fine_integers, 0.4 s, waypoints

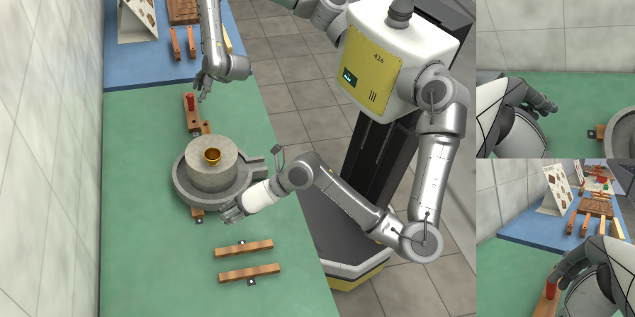R 524 -350 198, 44 -16 -88, -34 -94 0, 47, tips 13 19 134, 25 82 136, 6 82 135, -11 83 132. L 628 102 168, 5 -48 -88, -99 -11 1, 104, tips 9 10 133, 24 -108 136, 7 -113 136, -11 -113 131. Base. Camera 981 665 1143, -34 -55 -76, -86 51 1
52367,-35017,19764,29235,-5099,7306,4652,1344,1932,13406,2488,8221,13558,647,8186,13524,-1134,8252,13164,62759,10167,16844,20512,-18375,5194,10370,879,990,13291,2445,-10758,13628,657,-11281,13571,-1136,-11323,13129,0,0,0

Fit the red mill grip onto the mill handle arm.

49988,-42912,14764,27728,-8541,7267,4652,1335,1937,13424,2504,8220,13578,647,8097,13490,-1137,8235,13161,62781,10189,16806,20515,-18330,5217,10367,830,993,13283,2569,-11191,13524,658,-11245,13572,-1138,-11322,13129,1,17,7
